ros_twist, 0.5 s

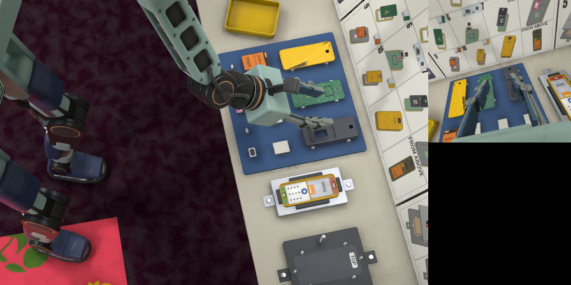R 705 73 891, 68 27 -68, 37 -93 0, 55. Camera 654 -508 2194, -10 34 -94, 98 18 -4

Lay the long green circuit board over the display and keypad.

twist: {linear: {x: -0.015, y: 0.090, z: -0.043}, angular: {x: 0.01, y: -0.03, z: 0.00}}
gripper: {position: 0.055}
